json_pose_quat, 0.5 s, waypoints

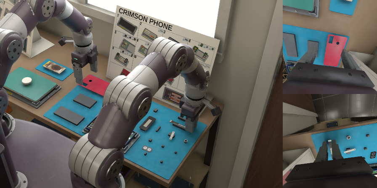R 536 -229 22, 0 -1 -100, -100 1 0, 18. L 526 216 68, 0 0 -100, 100 -2 0, 78. Base. Camera -397 -586 1066, 63 38 -67, 52 -85 1
{"right": {"position": [0.536, -0.229, 0.022], "rotation": [0.002, 0.703, -0.711, 0.003], "gripper": 0.018}, "left": {"position": [0.526, 0.216, 0.068], "rotation": [0.001, 0.715, 0.699, 0.000], "gripper": 0.078}, "base": [0.000, 0.000, 0.000]}

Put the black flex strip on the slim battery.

{"right": {"position": [0.535, -0.230, 0.012], "rotation": [0.001, 0.703, -0.711, 0.004]}}
